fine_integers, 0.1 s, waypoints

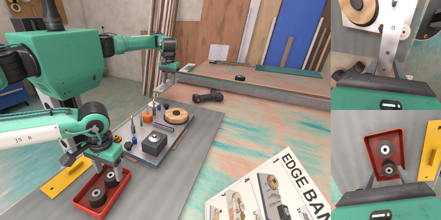R 567 -274 881, 0 0 -100, -99 -11 0, 68. L 473 319 968, 0 0 -100, -100 0 0, 43. Base. Camera 891 -487 1317, -41 75 -51, 88 48 -1
56698,-27394,88124,23396,-20948,-29,6819,47311,31946,96781,22197,-22219,-35,4343,0,0,0

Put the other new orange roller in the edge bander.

61118,-32296,89215,23540,-20813,-124,6819,47342,32008,96807,22324,-22066,1,3346,92,63,0
